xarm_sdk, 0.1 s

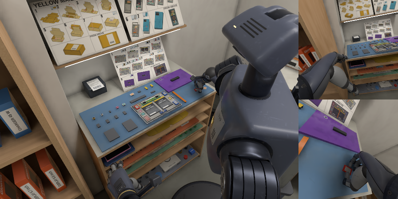R 171 -580 7, 0 0 -100, 42 -91 0, 8, tips 18 30 106, 18 63 108, 7 44 67, -10 40 59, -21 39 54. L 391 145 145, -4 -56 -83, -84 46 -27, 96, tips 15 12 123, 21 -106 124, 4 -106 125, -13 -107 122, -28 -104 102. Camera 219 468 817, 20 -73 -66, -97 -23 -4
right.set_servo_cartesian([171.3, -580.4, 6.5, 180.0, -0.1, 24.8])
right.set_gripper_position(72)
right.move_thumb(17.6, 30.1, 106.5)
right.move_index(17.8, 62.8, 108.0)
right.move_middle(6.6, 43.7, 67.0)
right.move_ring(-9.5, 40.1, 59.2)
right.move_little(-21.0, 39.5, 54.0)
left.set_servo_cartesian([391.1, 144.8, 144.8, -161.7, -29.1, -127.9])
left.set_gripper_position(850)
left.move_thumb(15.0, 12.0, 123.1)
left.move_index(21.1, -105.7, 124.2)
left.move_middle(4.0, -106.2, 125.3)
left.move_ring(-12.6, -106.9, 121.5)
left.move_little(-28.2, -104.4, 102.2)

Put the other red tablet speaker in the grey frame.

right.set_servo_cartesian([171.3, -580.5, 14.5, 180.0, -0.2, 24.8])
right.set_gripper_position(0)
right.move_thumb(17.6, 34.3, 104.1)
right.move_index(18.8, 56.5, 105.4)
right.move_middle(6.6, 43.7, 64.8)
right.move_ring(-9.5, 41.1, 56.9)
right.move_little(-21.0, 40.5, 52.5)
left.set_servo_cartesian([391.3, 144.6, 144.7, -161.7, -29.1, -127.8])
